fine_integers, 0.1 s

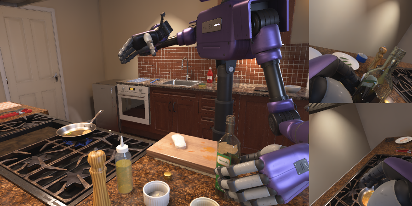R 624 42 468, 26 77 -58, 94 -35 -4, 168, tips 26 -19 216, 37 182 218, 7 183 219, -22 184 213, -49 181 180. L 428 766 108, 46 -76 -47, -86 -52 0, 72, tips 27 -32 218, 37 -131 220, 7 -131 219, -22 -131 213, -48 -135 191. Camera 794 1336 504, -20 -95 -25, -98 21 -3
62363,4159,46785,-19704,-13474,-9866,16800,2621,-1852,21619,3686,18235,21831,696,18311,21929,-2190,18381,21281,-4910,18073,18003,42756,76622,10826,20292,-11479,12189,7227,2665,-3224,21772,3654,-13054,21979,721,-13088,21930,-2168,-13145,21284,-4797,-13509,19128

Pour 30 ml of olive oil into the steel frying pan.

62334,4178,46793,-19704,-13480,-9874,16800,2613,-1849,21619,3689,18233,21832,691,18310,21930,-2195,18379,21282,-4913,18070,18005,42845,76458,10828,20256,-11493,12232,6454,2665,-3424,21772,3654,-12854,21979,721,-12988,21930,-2172,-13067,21280,-4796,-13468,19129
